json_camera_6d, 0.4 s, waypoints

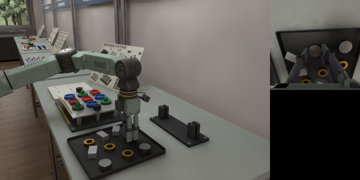R -22 161 844, 0 95 31, 48 27 -83, 38. Base. Camera 1305, 0 -95 -31
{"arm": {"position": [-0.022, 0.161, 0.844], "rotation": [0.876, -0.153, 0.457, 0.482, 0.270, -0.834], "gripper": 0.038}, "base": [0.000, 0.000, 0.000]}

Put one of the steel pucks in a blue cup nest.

{"arm": {"position": [-0.024, 0.103, 0.830], "rotation": [0.876, -0.160, 0.456, 0.483, 0.270, -0.833], "gripper": 0.028}, "base": [0.000, 0.000, 0.000]}
